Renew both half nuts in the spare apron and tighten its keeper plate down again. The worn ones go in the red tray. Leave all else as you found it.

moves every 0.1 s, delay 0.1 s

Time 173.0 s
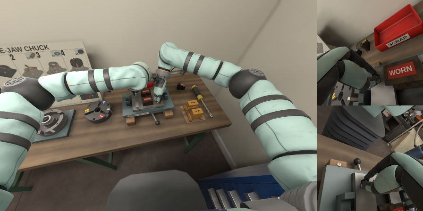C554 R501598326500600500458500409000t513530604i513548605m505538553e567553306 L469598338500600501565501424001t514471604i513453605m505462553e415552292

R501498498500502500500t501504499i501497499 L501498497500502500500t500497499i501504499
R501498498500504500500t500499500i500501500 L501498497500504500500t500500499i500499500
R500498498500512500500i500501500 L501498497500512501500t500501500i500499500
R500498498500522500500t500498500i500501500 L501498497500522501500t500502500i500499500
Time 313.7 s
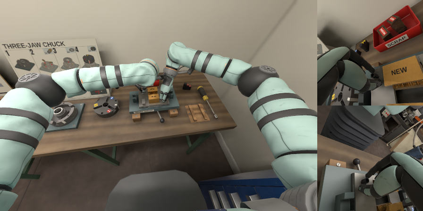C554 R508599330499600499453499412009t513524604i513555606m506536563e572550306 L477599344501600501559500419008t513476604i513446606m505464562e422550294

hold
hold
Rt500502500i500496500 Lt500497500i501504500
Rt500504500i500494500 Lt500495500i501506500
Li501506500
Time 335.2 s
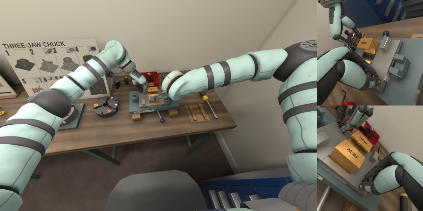C554 R508599330501600499481501598004t513528605i513552606m505538553e582532302 L477599343499600500403499524004t512473605i513449606m506462553e420562292

R500499498500447501500i500504499m500499506 L499498499500447499500t501503500i500496500m500501506
R501499498499448501500i499501500m500499504 L500499499501448499500t500501500m500500504
R501498500499450501500 L500499499501450499500i500501499m500500503
R500498501500451501500m500500502e501518501 L500499499500451499500m500500502
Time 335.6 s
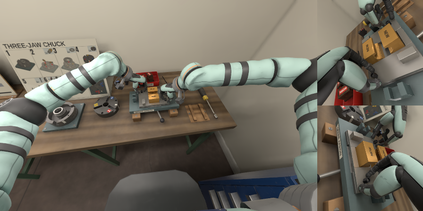C554 R509599330502600500416502554009t513524604i513556605m505537558e596537297 L477599343499600500416499446010t513476605i513444606m506463558e403564285

R499499501500450501500i500499500 L500499499500450500500e504494504
R499499500499447501500 L500498499500447500500m500500502
R499498499499446501500m500500502 L500498499500446500500
R499498498500446500500 L500498500500446500500m500500502
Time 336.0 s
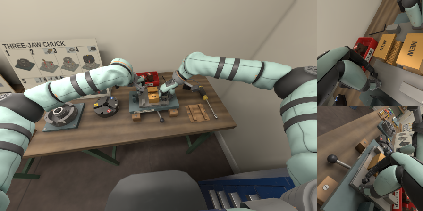C554 R509599331501600500402501479009t513524604i513555605m505536559e593545299 L477599343500600499478499402009t513476605i513445605m506464560e404560286

R499498498500446500500m500500502 L500498499500446501500
R499498498500446500500m500500502 L500498498500447501500m500500502e543476518
R499498498500462499500 L500497499501463502500
R499498498501484499500 L500497499501484502500
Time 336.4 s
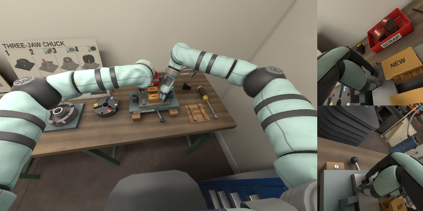C554 R508599330499600500446499416009t513524604i513555605m506536562e576550305 L477599343501600500553499415009t513476605i513445605m506464562e419552293

R500498498501497499500
hold
L499498499
hold
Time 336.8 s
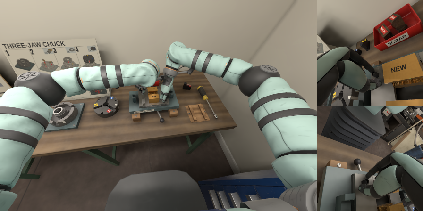C554 R508599330500600500452500412009t513524604i513555605m506536562e573550306 L477599343500600500559501420009t513476605i513445605m506464562e423549295

hold
L500499500
hold
hold
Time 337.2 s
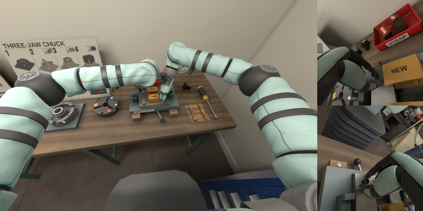C554 R508599330500600500452501412009t513524604i513555605m506536562e573550306 L477599344500600500559500420009t513476605i513445605m506464562e423549295

Ri500498500 Lt500499500
Rt500504501i501494500 Lt500495500i500504500
hold
Ri501494500 Lt500495500
Rt499506500i500494500 Lt500495500i501504500
Rt499506500 Lt500495500i501504500
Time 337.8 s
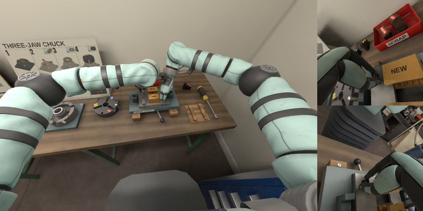C554 R508599330500600500452501412003t513527605i514550606m506536562e573550306 L477599344500600500559500420003t513472605i513449605m506464562e423550295

Rt500504499i500498499 Lt500495500
Rt501506498i501494498 Lt500497499i500503499
Rt501510496i502490496m500500498 Lt501493497i501507497m500500498
Rt501512495i502487495m500500497 Lt501489496i501510496m500500497
hold
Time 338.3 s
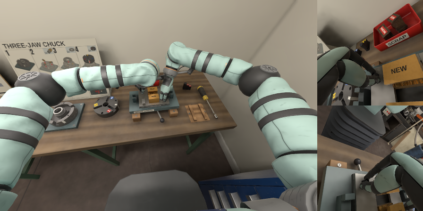C554 R508599330500600500452501412000t513530605i513548606m506536561e573550306 L477599344500600500559500420000t513469605i513451605m506464561e423550295

R500499499500515500500t501511496m500500497 L500498499499515499500t501489496i502510497m500500497
R499499499500537500500m500500497 L500498499499537499500m500500497
R500498499501548500500e538498488 L500498498500548500500
R500498499501551500500 L500498498501550500500
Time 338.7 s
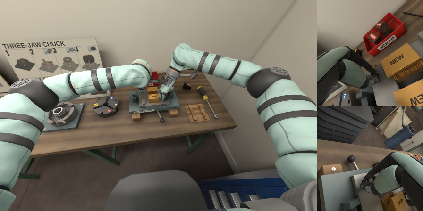C554 R508599330501600500424501435000t513530604i513547605m506536558e579550304 L477599343500600499527499404000t513468604i514450605m506464558e416554292

R500499499500551501500m500500497 L500498499500551499500i501511496m500500497
R501499499500551501500 L500498499500552499500
R501498499501551501500 L500499499500551500500
R501498499501549501500m500500498 L500498498500549500500m500499498
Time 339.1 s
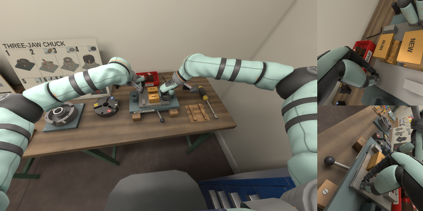C554 R508599330502600500400502508000t512530604i513547606m506537555e594545298 L477599344499600499451499413000t513468604i513450605m506464555e403560286

R501499499500548501500 L500498498500549499500
R501499498500548500500 L501498499500549499500
R501498498501550500500t502511497m500501499 L501498498500549500500
R501498499501551500500 L501498498500551500500
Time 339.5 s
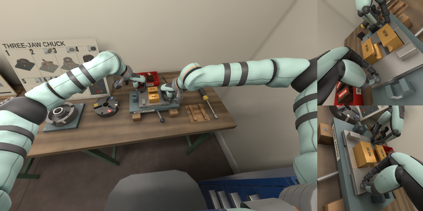C554 R508599330501600499432501573000t512531604i513548606m506537554e596537297 L477599344500600499405499469000t513468604i513450605m506463553e404563285

R501498499501551500500 L501498498500551500500
R501498498501552499500e457484516 L501498498500551500500
R500498498501552499500 L501498497500551500500
R500498498501551499500 L501498497501551500500
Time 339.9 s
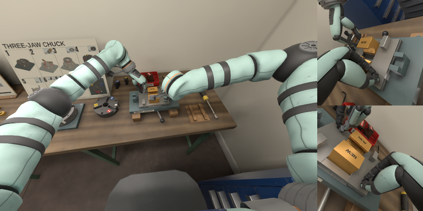C554 R508599330499600499504501600000t513531604i513548606m506538553e582533302 L477599344500600499411501545000t513468604i513451605m506463553e421561292

R501498498501539499500 L501498497501540501500
R501498498501519498500 L500497496501519501500
L500497496
hold
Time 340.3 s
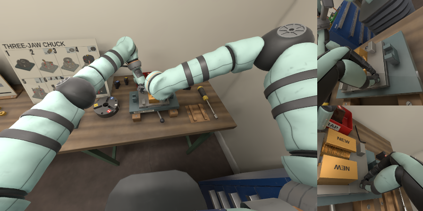C554 R508599330500600500548500588000t514530605i513548606m506538553e566526305 L477599344502600500440501580000t513469604i513452605m506463553e442554296

R500498498 L500498497500500502500
hold
L499497496
hold
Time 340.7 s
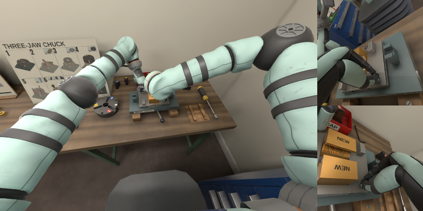C554 R508599330501600501548499588000t514530605i513548606m506538553e565526305 L477599344500600499441501580000t513469604i513451605m506463553e444554296

hold
hold
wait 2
L500497495
L500497494
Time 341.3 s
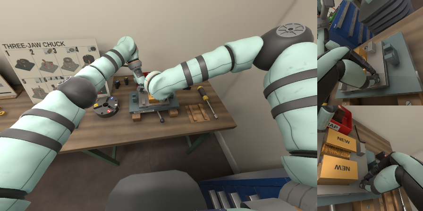C554 R508599330501600500548499588000t514530605i513548606m506538553e565526305 L477599344500600499440500580000t513469604i513451605m506463553e443554296

hold
hold
L500498496
hold
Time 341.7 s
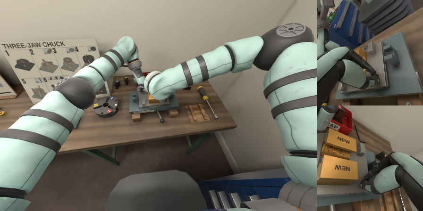C554 R508599330501600500548499588000t514530605i513548606m506538553e565526305 L477599343500600499440500580000t512470604i513452605m506463553e441554296

hold
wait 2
R500498498500498500500t500505498i501494498 L500497496500498500500t502494499i501504499
R500498498500495500500t500499500i500499500 L500497496500494500500t499500500i500501500
R500498498500486500500i500501500 L499497496500486500500t500501500i500499500
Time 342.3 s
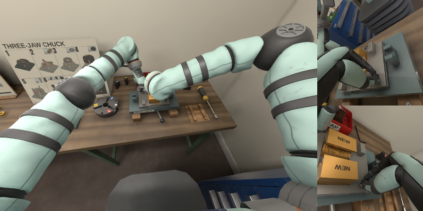C554 R508599330501600500547499589000t514530605i513548606m506538553e566526305 L477599343500600499439500580000t512470605i513452605m506463553e441554296

R500498498500475500500t500498500i500502500 L499497496500476499500t500501500i500498500
R500499498499462501500t500498500 L500498497500462500500t501501500i500497500
R500499499499452501500t500497500i500502499 L500499498500451500500t501502499i500497500
R501499499500448500500t500496500i500504499m500499503 L500499498501447499500t501503499i500497500
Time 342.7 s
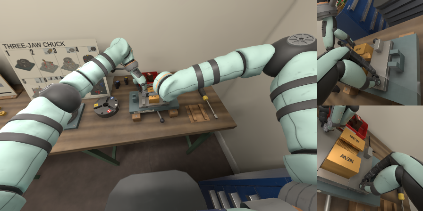C554 R508599330501600499510501599004t514528605i513551606m506538553e577532304 L477599343499600499414500552004t511473605i514450605m506463553e426560294

R501499499500447500500i499505499 L499498498501446499500
R500498499500447501500t499498500i499503500m500499507 L499498499500447499500i499498500m500501504
R500499499499447501500 L500499499500448499500i499498500m500500505
R501499500499449501500i500499500 L500499499500450499500m499501507
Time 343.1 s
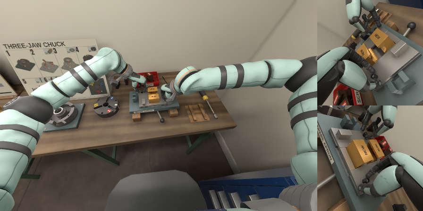C554 R508599330502600500435501576009t513525605i513555605m506536556e594538298 L477599343499600500404499473008t512476604i513447605m506463554e406564286

R500498501500451501500m499501503e502516500 L500499499500451499500
R500498501500450501500m499500502 L500499499500450500500m500500504
R500499499499448501500 L500498499500448500500m500500502
R499498498499446501500m500500501 L500498500500446500500
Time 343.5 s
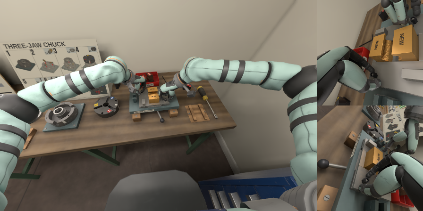C554 R509599331502600500400502510009t513524605i513555605m505537561e595544297 L477599343500600499450499414008t512476604i513445605m505464561e402559285

R499498498500446500500 L500498500500445500500
R499498499500446500500 L500498499500446500500
R499498498500446500500 L500498499500447501500
R499498498500462500500 L499497499500462501500
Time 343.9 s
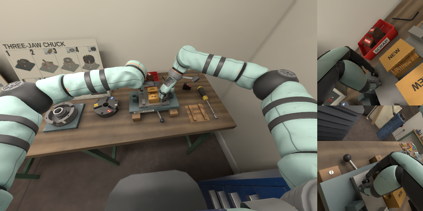C554 R508599330500600500425500433009t513524605i513555605m505536562e581551304 L477599343501600499529499404008t512476604i513445605m505464562e414553292

R499498499501485499500 L500497498500484501500
hold
hold
R500499499500500499500
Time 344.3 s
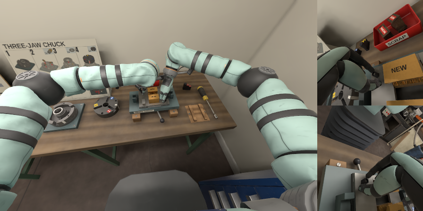C554 R508599330500600500452500412009t513524605i513555605m505536562e572551306 L477599343500600500559500420008t512476604i513445605m505464562e422549295

R500499499
L499499500
L500500501
L500500500
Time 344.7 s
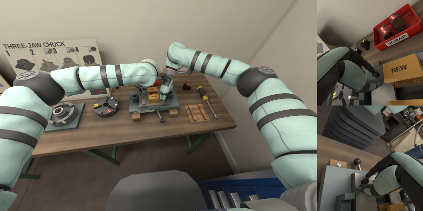C554 R508599330500600500452500412009t513524605i513555605m505536562e572551306 L477599343500600500559500420008t512476604i513445605m505464562e422549295

hold
hold
Rt500505500i500496500 Lt500497500i500504500
Rt500506500 Lt500496500
Ri501496500 Li500504500
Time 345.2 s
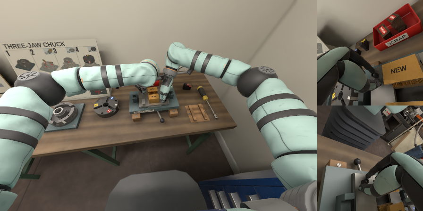C554 R508599330501600500452500412006t513526605i513553605m505536562e572551306 L477599344500600500559500420007t512475604i513447605m505464562e423549295

Rt500505500i501495500 Lt500496500i500505500
Rt500500499 Lt500497500
Ri500495500 Lt500497500i500499500m500500501
Rt500504499i500498499 Lt500497500i500499499
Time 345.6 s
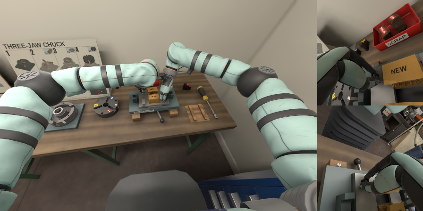C554 R508599330501600500452500412002t513529605i514549606m505537562e572551306 L477599344500600500559500420001t513471604i513450606m505464562e423549295

Rt501509498i501495498m500500499 Lt500496500
Rt501514496i501491496m500500497 Lt500498499i501506499
Lt501495498i502511498m500500498
Ri501491496m500500497 Lt501492496i502514496m500500497
Rm500500497 Lt501491497
R500498498500508500500 L500498498500508500500m500500497
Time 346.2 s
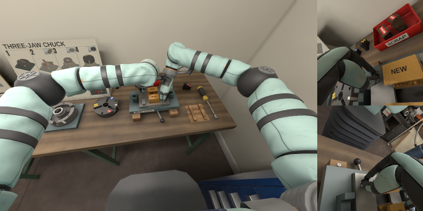C554 R508599330501600500452500412000t513531604i513548605m505537559e572551306 L477599344500600500559500420000t513469604i513451605m505464561e423549294

R500499498501528500500m500500497 L500498498500528500500m500500497
R500499498501544500500e537500489 L500498498500544500500
R500498498500550501500 L500498498500550499500i502511496m500500497
R500498498500551501500m500500498 L500499498500551499500e467513484
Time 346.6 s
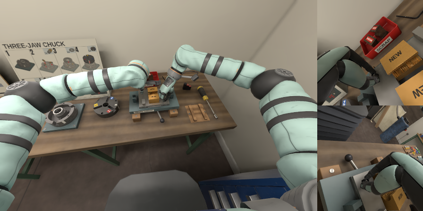C554 R508599330501600501417501445000t512531604i513548605m505537556e582551303 L477599344500600499516499401000t513469604i513451605m505464558e414554291

R500498499500551500500 L500499498501551499500
R500499499500550501500 L500498498500551499500m500500498
R500499499501549501500i502490497m500501498 L500498498500550499500
R500499498501549500500 L500498499500549499500
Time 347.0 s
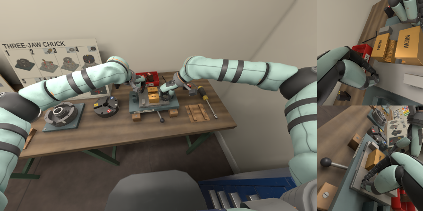C554 R509599330501600500402501519000t512531604i513549605m505537554e596544297 L477599344499600499442499419000t512469604i513451606m505463555e402559285

R500499498500549500500 L500498499500549499500m500499498
R500498499500549501500 L500498498500549499500
R500498499501550500500t504510497 L500499498500550500500
R500499499501551500500 L500498498500551500500
